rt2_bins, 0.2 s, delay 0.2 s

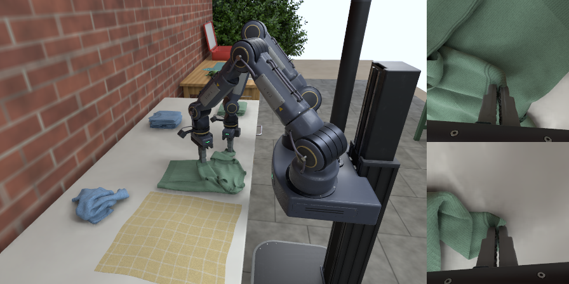R 370 -233 814, 1 0 -100, -17 -99 0, 3. L 464 -44 861, 0 0 -100, 63 -77 0, 3. Base. Camera 225 930 1457, 17 -87 -46, -98 -18 -3

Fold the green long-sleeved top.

0 128 128 128 128 128 128 249 141 134 129 128 128 150 252 128 128 128
